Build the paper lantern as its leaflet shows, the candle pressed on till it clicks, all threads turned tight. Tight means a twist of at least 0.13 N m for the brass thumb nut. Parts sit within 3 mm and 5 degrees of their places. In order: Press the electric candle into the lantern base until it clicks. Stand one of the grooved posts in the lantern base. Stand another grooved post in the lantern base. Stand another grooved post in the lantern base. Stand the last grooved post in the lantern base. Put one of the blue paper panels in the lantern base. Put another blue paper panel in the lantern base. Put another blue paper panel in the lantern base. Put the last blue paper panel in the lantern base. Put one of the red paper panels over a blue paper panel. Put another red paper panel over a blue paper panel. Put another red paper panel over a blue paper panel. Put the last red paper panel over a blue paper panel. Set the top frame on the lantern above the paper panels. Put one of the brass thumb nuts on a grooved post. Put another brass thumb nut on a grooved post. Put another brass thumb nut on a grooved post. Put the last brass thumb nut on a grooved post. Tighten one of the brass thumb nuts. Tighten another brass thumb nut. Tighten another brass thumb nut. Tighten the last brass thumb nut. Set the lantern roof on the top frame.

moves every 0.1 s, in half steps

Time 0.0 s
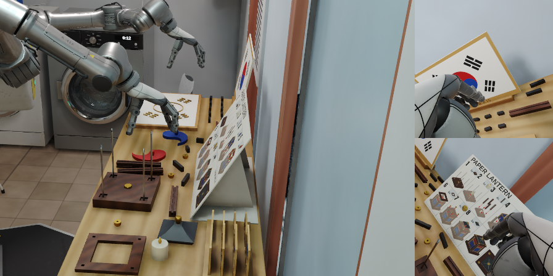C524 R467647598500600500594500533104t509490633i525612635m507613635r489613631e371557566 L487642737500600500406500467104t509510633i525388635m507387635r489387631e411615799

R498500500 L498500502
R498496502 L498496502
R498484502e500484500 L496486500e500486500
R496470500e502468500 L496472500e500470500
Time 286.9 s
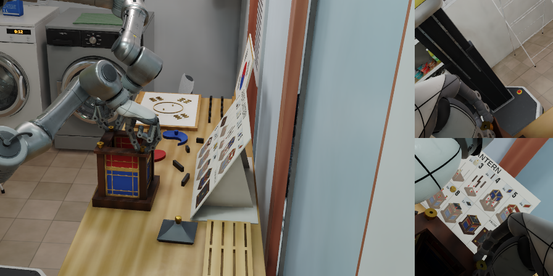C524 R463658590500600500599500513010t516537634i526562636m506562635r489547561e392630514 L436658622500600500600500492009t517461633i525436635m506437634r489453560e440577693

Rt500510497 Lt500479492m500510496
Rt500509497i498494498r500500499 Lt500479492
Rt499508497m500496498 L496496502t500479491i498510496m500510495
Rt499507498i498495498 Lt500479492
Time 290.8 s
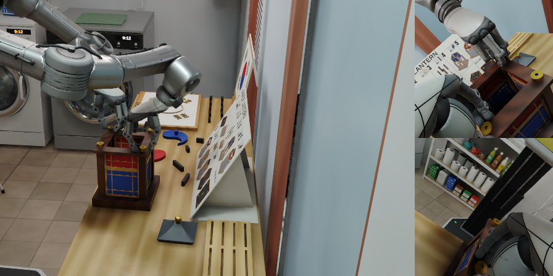C524 R463657590500600500400500508024t515530634i525571636m506571635r489543571e427589535 L435658623500600500404500529023t515469634i525430635m507430635r489457571e406626717

R500502504500504500500t501504500i500494500m500495500 L498500500500504500500t501496500i500504500m500505500
R500500502500508500500i500493499m500495500 L498502500500508500500t501496500i500504500m500505500
R498500500500516500500t501504500m500495500 L498502500500516500500t501496500i500504500m500505500
R498500498500534500500t501504500i500498499e493498474 L498500500500534500500t501496500i500504500
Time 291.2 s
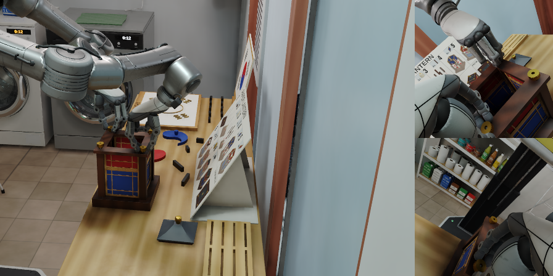C524 R463657591500600499401500516015t516534634i526565636m506565635r489543571e427589535 L435658623500600500407500536014t516465634i525434635m507435636r489457571e406625719

R498500498502556500500i500499500 L498500500500558500500t500495499i500502500m500503499
R498502498502584498500t500505498i499496499m500497498 L498502500500584502500t502482493i499508497m499508495r500500497
R496502498500606498500t501516494i498490497m500491496r500500497e457512404 L498502500500604502500t503470487i498514494m499514493e535382562
R496502496502614500500t503526490i497486495m500488494 L498500500498614502500t503474489i498512495m499511494r500500497
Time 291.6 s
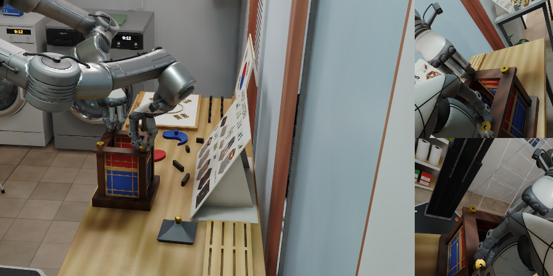C524 R463658591501600498427502569010t516536634i526564635m506562634r489543570e421590520 L435658623500600502443498582008t517462633i526437635m506438634r489457569e411607731

R496502496504612500500t502525490r500500497 L500500500496614502500t502474490i498512496m500512495r500500497
R496500496504604498500t502524491i498487495r500500497e444502413 L502498500496602502500t502475490i497511496r500500497
R496502496504594498500t502523491m499491496r500500497 L502498500498592502500t502475490m500511495r500500497e568372451
R496502498502590498500t501520493i498488496m499492497r500500497e451518446 L502500500500588502500t501479492i497510497m499510496r500499497
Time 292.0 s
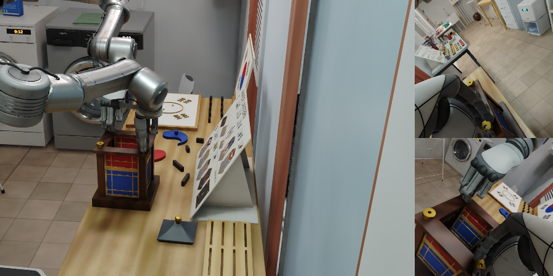C524 R463658590500600499497501600008t517538633i526563635m507561634r489544566e410591501 L436658623501600501519499598008t517461633i526437635m507437635r489457565e425578727

R494502500502590498500t501518494i497490497m499493497r500501497e436576467 L502500500500588502500t501482493i498509497m500509496r500499497e547462434
R494502502504590498500t501516495r500501497e429612487 L500500500500592502500t501484494i499508497m500508497r500499497
R494502502502600498500t501514495i498491497m500494497r500501497 L500500498502602502500t500486495
R496502502500610496500t500513496i499492497m500495498 L498500498502610502500t500487496m500507497r500499498
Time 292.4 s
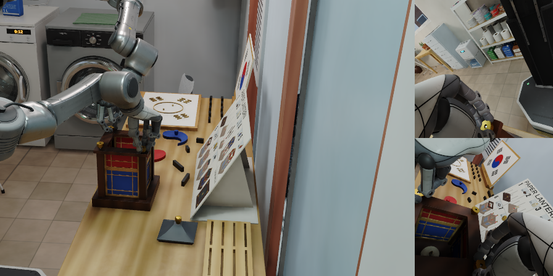C524 R463658590498600500564501577009t516537634i526563636m506561635r489545562e398610498 L436658623501600500579499562008t517461633i526436635m506437635r489455562e434574712

R496502502500614496500t500511496i499493497m500496498r500501498 L498500498502614502500t500488496e535510394
R496500502500610498500t500511497 L498500500502610502500t500487495r500499499
R496500502498572498500t500510497i498494498r500502499 L498500500502572500500t500487495i498507497r499499499
R498500504496528498500t500513496i498492497m500495498 L498500500504526500500t500486495
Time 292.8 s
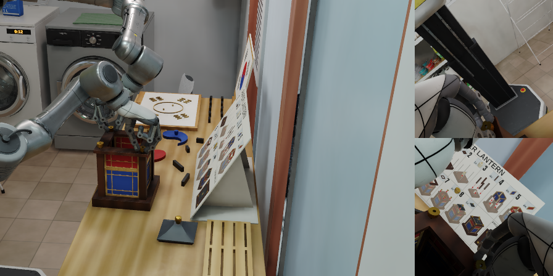C524 R463658590499600501599501515009t516537634i526563635m506561635r489546560e393627511 L436658622500600499600500494009t517461633i526436635m507437635r489454560e439576695

Rt500514495 Lt500488496i498507498
Rt500514495 Lt499489496
Rt500514496 Lt499488496
Rt500514495 Lt499488496
Rt500515495i498492497m500494497 L498498502t499488496m500506497
R498500504t500515495 Lt499489496
